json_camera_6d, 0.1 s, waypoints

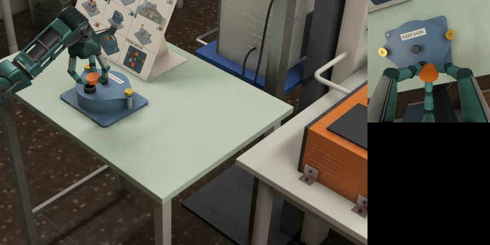R -262 -134 1762, 10 73 68, 4 68 -73, 36, tips 0 -26 152, 23 13 152, -24 14 152. Base. Camera 1979, 1 -79 -61
{"arm": {"position": [-0.262, -0.134, 1.762], "rotation": [0.994, -0.100, -0.040, 0.038, 0.677, -0.735], "gripper": 0.036, "thumb": [0.000, -0.026, 0.152], "index": [0.023, 0.013, 0.152], "middle": [-0.024, 0.014, 0.152]}, "base": [0.000, 0.000, 0.000]}

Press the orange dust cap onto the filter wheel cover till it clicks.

{"arm": {"position": [-0.272, -0.135, 1.780], "rotation": [0.999, -0.022, 0.026, 0.034, 0.623, -0.782], "gripper": 0.022, "thumb": [0.000, -0.011, 0.146], "index": [0.005, 0.002, 0.143], "middle": [-0.005, 0.003, 0.143]}, "base": [0.000, 0.000, 0.000]}
